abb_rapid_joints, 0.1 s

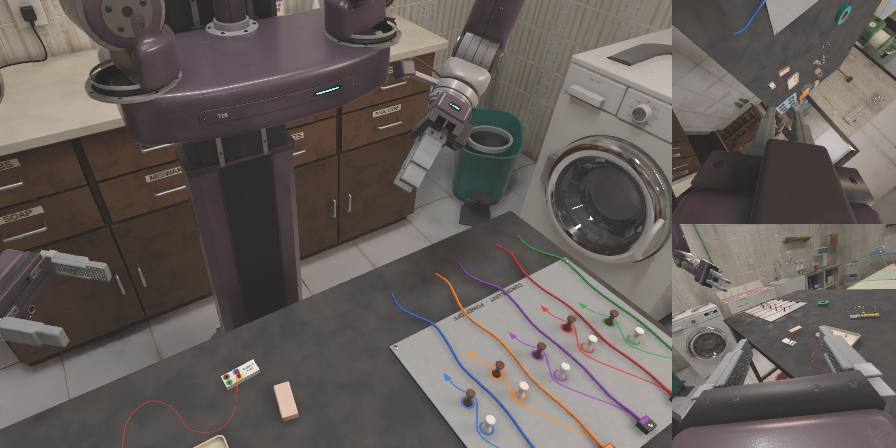R joints 81 50 91 15 -131 -102 -161, 253 -348 995, 62 78 -7, 78 -62 -2, 94. L joints 27 23 43 125 -84 -56 107, 318 112 1067, 34 -75 -56, 66 -23 71, 26. Torso joints 864. Base. Camera 762 -257 1475, -66 37 -66, 49 87 0
T_ROB_R: MoveAbsJ [80.6,50.3,90.8,14.6,-131.1,-102.3,-160.6], vmax, fine, tool0;
T_ROB_R: g_MoveTo 94.0;
T_ROB_L: MoveAbsJ [26.8,23.1,43.3,125.1,-84.3,-56.1,106.7], vmax, fine, tool0;
T_ROB_L: g_MoveTo 25.7;
Set_torso [864.3];
Set_base [0.0,0.0,0.0];

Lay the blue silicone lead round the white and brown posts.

T_ROB_L: MoveAbsJ [22.2,18.2,42.9,126.6,-80.0,-50.4,103.0], vmax, fine, tool0;
Set_base [0.0,-0.1,0.0];
